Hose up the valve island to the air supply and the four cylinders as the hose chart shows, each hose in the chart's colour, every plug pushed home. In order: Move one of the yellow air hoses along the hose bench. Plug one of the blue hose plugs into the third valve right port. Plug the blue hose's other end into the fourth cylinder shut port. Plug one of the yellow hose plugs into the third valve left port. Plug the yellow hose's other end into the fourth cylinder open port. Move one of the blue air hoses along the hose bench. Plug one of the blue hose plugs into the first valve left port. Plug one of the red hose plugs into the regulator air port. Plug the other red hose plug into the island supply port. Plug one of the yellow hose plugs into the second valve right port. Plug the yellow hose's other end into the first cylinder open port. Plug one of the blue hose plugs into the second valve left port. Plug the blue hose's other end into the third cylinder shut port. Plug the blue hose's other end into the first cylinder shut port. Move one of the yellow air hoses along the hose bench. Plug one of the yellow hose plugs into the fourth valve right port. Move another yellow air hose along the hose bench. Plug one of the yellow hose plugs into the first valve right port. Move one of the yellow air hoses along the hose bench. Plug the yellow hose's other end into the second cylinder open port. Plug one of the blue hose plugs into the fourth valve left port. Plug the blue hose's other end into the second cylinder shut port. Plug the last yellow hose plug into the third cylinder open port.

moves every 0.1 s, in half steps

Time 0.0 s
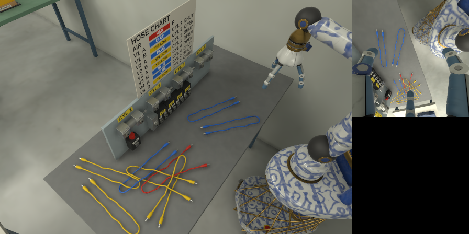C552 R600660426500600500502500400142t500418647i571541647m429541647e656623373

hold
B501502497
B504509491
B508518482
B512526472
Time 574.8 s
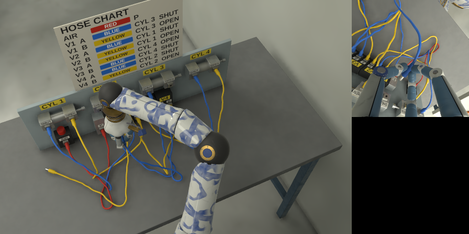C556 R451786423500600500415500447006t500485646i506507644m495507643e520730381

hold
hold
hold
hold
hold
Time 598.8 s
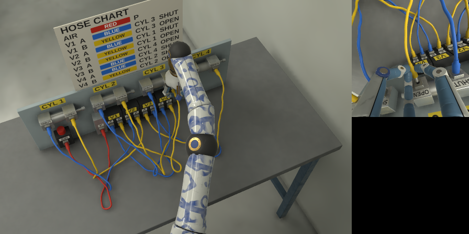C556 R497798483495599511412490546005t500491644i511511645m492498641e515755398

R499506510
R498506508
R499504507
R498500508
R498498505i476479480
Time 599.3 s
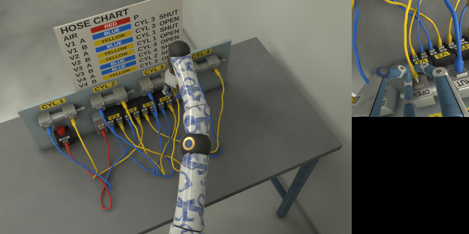C556 R497799485495599511412490546005t500491644i512511645m493498641e510758400

R497496504502500499500
R497492504503500501500t500518489m522497486
R497488504i475480480m521494486
R498486505503500501500i475481480
R496488505503500501500m521494485
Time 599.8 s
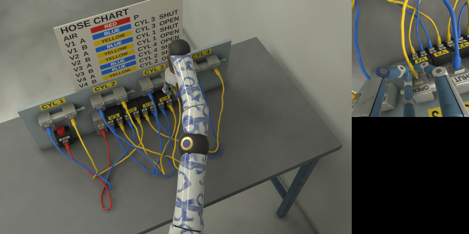C556 R497797486495599512412490546006t500490644i513509645m493498642e509757400

R497490504503500501500
hold
R498496501
hold
hold
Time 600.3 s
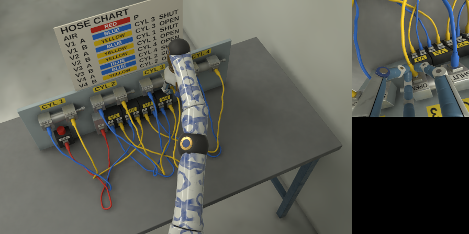C556 R496797486495599513412489546006t500490644i512510645m493498642e509757400

R499496503506502503500
R499496503510502506500
R499494503513502507500
R496494505513504507500
R493494508509502504500i474482480
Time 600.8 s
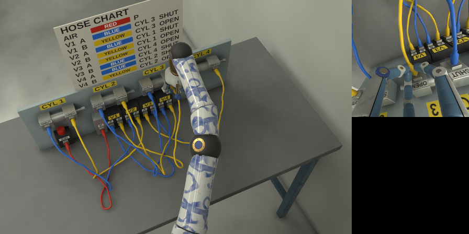C556 R496796487491597521413482547006t500490644i513509645m493497642e519753396

R491496514i474483480
R491498516
R491498516i473485480
R491500514
hold
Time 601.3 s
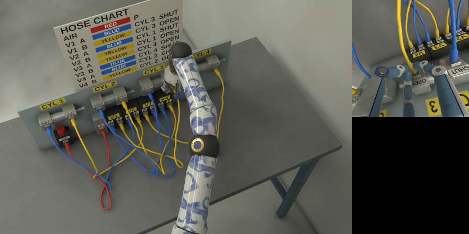C556 R495796488491597522413481547007t500488645i515506645m494496641e517754397

R496502502
R502502495
R503500494501500502500i473484480
hold
Ri475481480
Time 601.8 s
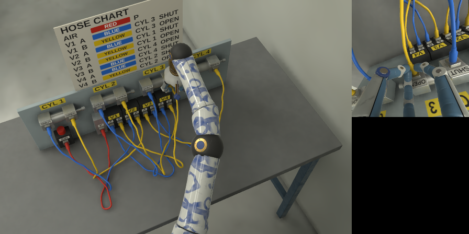C556 R495796488490597523414480546005t500490644i512509645m493497642e519752396

hold
Rt500514491i481485486m516495489
Rt500505497i493495496m506498497
Rt500499500i501500500m499500500
Rt500499500i501501500m499501500
R501496497t500499500i501500500m498501500
R502490495t500498500i502501500m498501500
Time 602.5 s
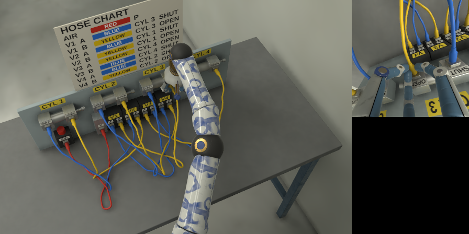C556 R495796487490597523414480546010t500488645i514511646m491499642e520752396

R504484491t500494500i505502500m494504501
R505478488t500489501i509504501m489510503
R508474485t500490502i507502501m490511504
R507474483t500493501m492509503
R507476483
